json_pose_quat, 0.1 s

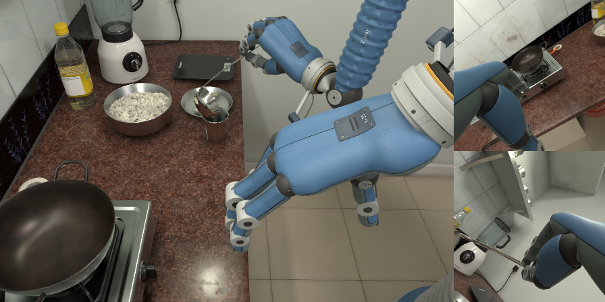R 772 -518 232, 47 -74 -49, 44 -29 85, 0, tips 26 59 197, 37 82 200, 7 84 198, -22 86 192. L 716 105 312, 0 0 -100, -100 0 0, 154, tips 27 17 196, 37 -167 198, 7 -168 200, -22 -169 194. Camera 829 437 749, 0 -73 -69, -100 -1 1
{"right": {"position": [0.772, -0.518, 0.232], "rotation": [0.499, 0.797, 0.329, 0.086], "gripper": 0.000, "thumb": [0.026, 0.059, 0.197], "index": [0.037, 0.082, 0.200], "middle": [0.007, 0.084, 0.198], "ring": [-0.022, 0.086, 0.192]}, "left": {"position": [0.716, 0.105, 0.312], "rotation": [0.000, 0.707, -0.707, -0.001], "gripper": 0.154, "thumb": [0.027, 0.017, 0.196], "index": [0.037, -0.167, 0.198], "middle": [0.007, -0.168, 0.200], "ring": [-0.022, -0.169, 0.194]}}

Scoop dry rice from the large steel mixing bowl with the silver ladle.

{"right": {"position": [0.759, -0.524, 0.212], "rotation": [0.472, 0.824, 0.290, 0.118], "thumb": [0.027, 0.081, 0.190], "index": [0.036, 0.069, 0.194], "middle": [0.007, 0.077, 0.195], "ring": [-0.022, 0.085, 0.192]}}
